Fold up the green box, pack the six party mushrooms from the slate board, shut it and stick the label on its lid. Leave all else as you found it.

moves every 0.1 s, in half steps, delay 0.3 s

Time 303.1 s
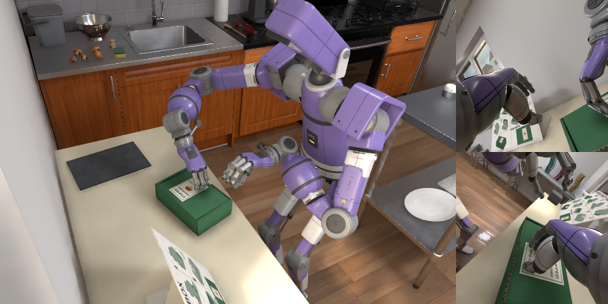C537 R483712490505600502554499416036t515521625i521572625m504572626r488573622e482660578 L511687462440561449547579540052t515487624i521420626m504419626r488419621e594705440

R476418505497506499500m499500499
R452430525493514499500
R427456548490522498500e511474552
R413474563487528500500e519478564
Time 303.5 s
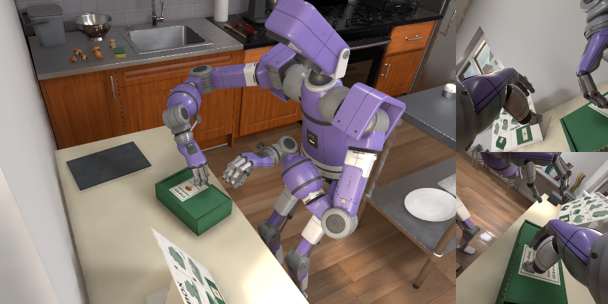C537 R482704490506600503554499416037t515521625i521572625m505573626r488573622e481656579 L511687462440561449547579540052t515487624i521420626m504419626r488419621e594705440

R407480566487530500500e523484562
R409484565487530500500e523490553
R409484565484530499500e522492547
R407482566485530501500e518488538
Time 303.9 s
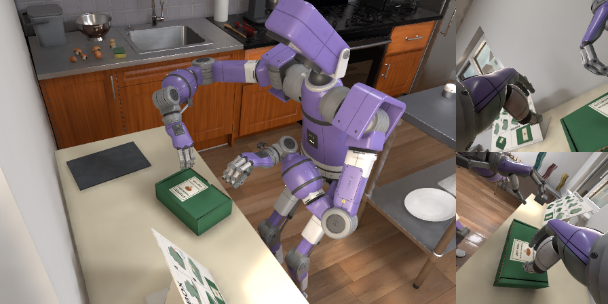C537 R468694500506600494540492409037t515521625i521572625m504573626r488573622e485652591 L511687462440561449547579540052t515487624i521420626m504419626r488419621e594705440

R415484563487528500500
R445490542491520500500
R479498517
hold
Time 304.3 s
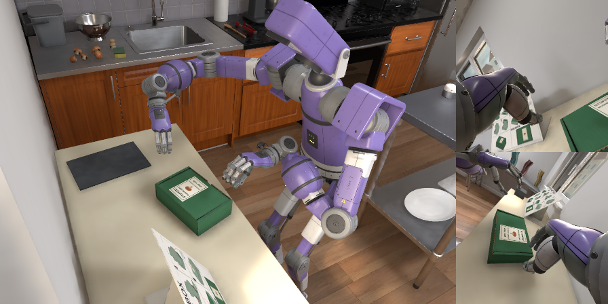C537 R449691513504598482519482404037t515521625i521572625m504573626r488573622e488650599 L511687462440561449547579540052t515487624i521420626m504419626r488419621e594706440

hold
hold
R500500500
hold
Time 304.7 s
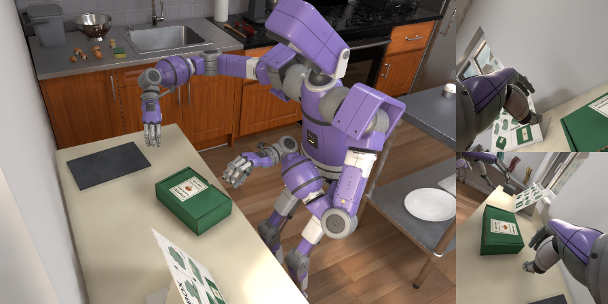C537 R444690516503598479513479403037t515521625i521572625m504573626r488573622e489650600 L511687462440561449547579540052t515487624i521420626m504419626r488419621e594706440

hold
hold
hold
hold
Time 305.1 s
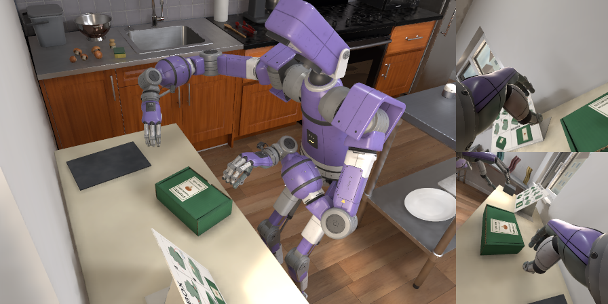C537 R444690516503598479514479403037t515521625i521572625m504573626r488573622e489650600 L511687462440561449547579540052t515487624i521420626m504419626r488419621e594706440

hold
hold
hold
hold
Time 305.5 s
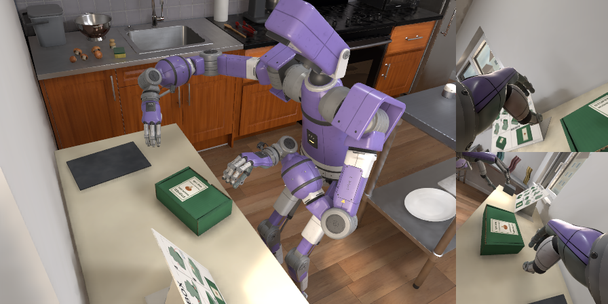C537 R444690516503598479514479403037t515521625i521572625m504573626r488573622e489650600 L511687462440561449547579540052t515487624i521420626m504419626r488419621e594706440

done
